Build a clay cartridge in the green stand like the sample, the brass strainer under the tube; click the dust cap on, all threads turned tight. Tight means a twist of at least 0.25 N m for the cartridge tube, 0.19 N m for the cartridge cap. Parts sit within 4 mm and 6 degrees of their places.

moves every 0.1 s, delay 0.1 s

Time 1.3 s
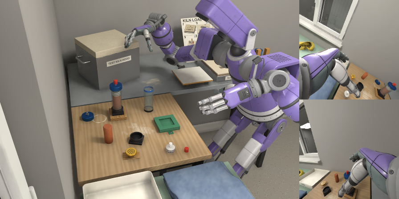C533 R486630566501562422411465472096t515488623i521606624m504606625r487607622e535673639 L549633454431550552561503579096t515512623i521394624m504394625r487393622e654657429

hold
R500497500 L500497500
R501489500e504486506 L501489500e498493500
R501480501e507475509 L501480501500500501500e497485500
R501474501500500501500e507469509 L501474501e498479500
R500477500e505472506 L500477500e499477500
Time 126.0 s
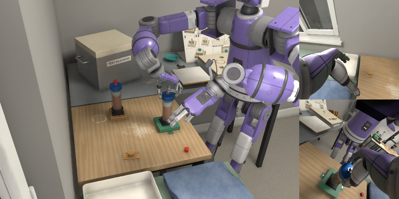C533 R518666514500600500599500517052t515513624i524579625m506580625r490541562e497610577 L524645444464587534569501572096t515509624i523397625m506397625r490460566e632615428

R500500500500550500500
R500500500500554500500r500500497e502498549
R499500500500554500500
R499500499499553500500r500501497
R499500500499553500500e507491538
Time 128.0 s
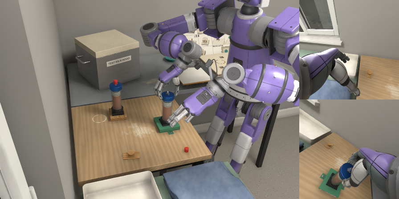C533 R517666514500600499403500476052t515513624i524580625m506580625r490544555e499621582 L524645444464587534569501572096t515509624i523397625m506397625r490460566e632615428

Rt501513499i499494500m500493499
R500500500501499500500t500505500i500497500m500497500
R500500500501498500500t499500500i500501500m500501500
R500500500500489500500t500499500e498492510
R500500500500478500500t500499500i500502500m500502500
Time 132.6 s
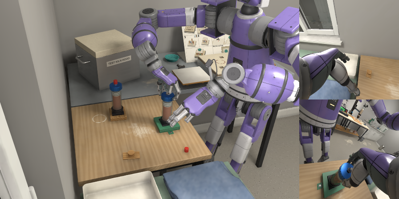C533 R518666513500600501579501439052t514513624i524579625m506579625r490541558e498604599 L524645445464587534569501572096t515509624i523397625m506397625r490460566e632615428

R500501500500548500500
R500500500500543500500r500501499
R500501500500541499500
R500501501500542500500
R500501501500542500500
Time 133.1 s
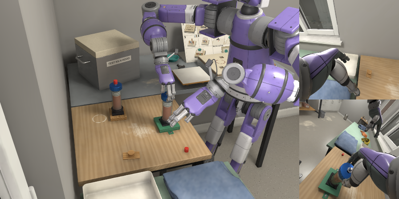C533 R517666513500600500511500401051t514513624i523579625m506579625r490543556e500602609 L524645444464587534569501572096t515509624i523397625m506397625r490460566e632615428

R500501500500546500500
R500501500500550500500
R499501500500555500500
R499501500500556501500
R500500500501552501500e495518445
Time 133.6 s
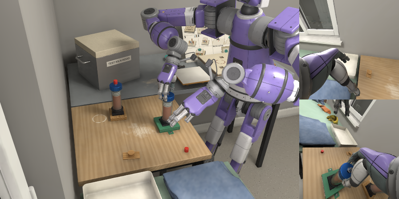C533 R517666514501600499431500427051t514513624i523579625m506579625r490543556e498612597 L524645444464587534569501572096t515509624i523397625m506397625r490460566e632615428

R500500500501545501500
R500500500501532501500
R500500500501516500500
hold
hold
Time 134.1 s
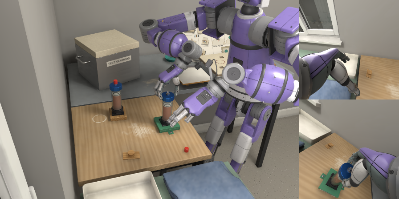C533 R517666514500600499403500476051t514513624i523579625m506579625r490543556e498617582 L524645444464587534569501572096t515509624i523397625m506397625r490460566e632615429

hold
R500500500501499500500t501508500i500496500m500496500
R500500500501496500500t499500500i500499500m500499500
R500500500500487500500t500499500i500501500m500501500
R500501500500476500500t500499500i500502500m500502500
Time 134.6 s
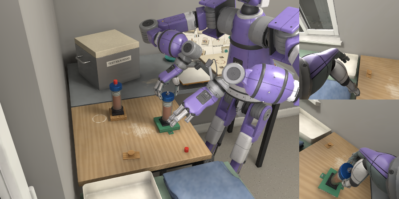C533 R517666514500600500404500471054t514511624i524580625m506580626r490543556e498616584 L524645444464587534569501572096t515509624i523397625m506397625r490460566e632615429

R500501500500461500500t500498500i500502500m500502500e500483541
R500500500500450500500t500498500i500503500m500503500
R501500501500444499500t500497500i500504500m500504500r500499504
R501500501500443499500r500498506
R500499500499449499500r500497507e506478527
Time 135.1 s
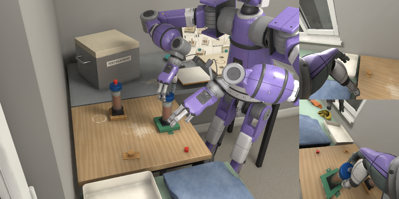C533 R518667514500600501453501412061t514508624i524585625m506584626r490542558e500607606 L524645445464587534569501572096t515509624i523397625m506397625r490460566e632615429

R499499500499455499500r500499505
R498499500499460499500r500500504
R499500500499460499500
R499499499499461500500t501500500
R499500499500459500500e495508483
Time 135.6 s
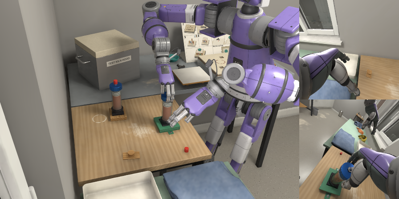C533 R517667514500600500528500404063t514507624i524586625m506585626r490540565e500601607 L524645444464587534569501572096t515509624i523397625m506397625r490460566e632615429

R500500499500452500500
R501500500500446499500
R501499499500444500500
R501500499500444500500
R501500499500442500500
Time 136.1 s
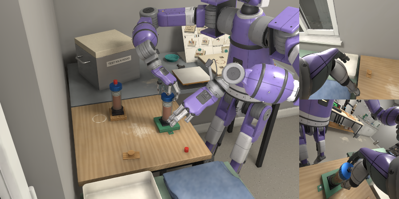C533 R517666513500600500593500462063t515507624i524586625m506585626r490540566e497607589 L524645444464587534569501572096t515509624i523397625m506397625r490460566e632615429

R501500500500445500500e500500450
R501500500501452500500
R500500500501461501500e503492465
R499500500500478501500
hold
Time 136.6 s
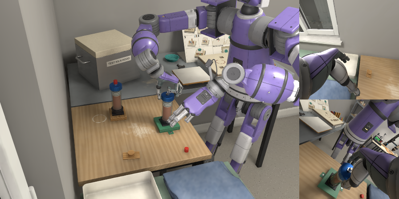C533 R518666513501600500590499543063t515507624i524586625m506585626r490540566e498606570 L524645444464587534569501572096t515509624i523397625m506397625r490460566e632615429

hold
hold
Rt500504500i500496500m501496500
R500500500500501501500t500505500i500495500m501495500
R500500500500502500500t500505500i500495500m500495500
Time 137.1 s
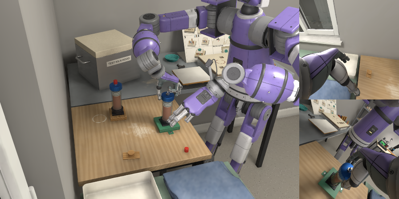C533 R517666513500600500590500545059t515509624i524583625m506583626r490540566e497606570 L524645444464587534569501572096t515509624i523397625m506397625r490460566e632615429

Rt500504500i500495500m500494500
R500501500500502500500t499500500i500499500m500499500
Rt500506500i500498500m500497499
R501500501500504500500t501512499i499496500m500495499r500500497
R501500501500508500500t501515498i499493499m500493498
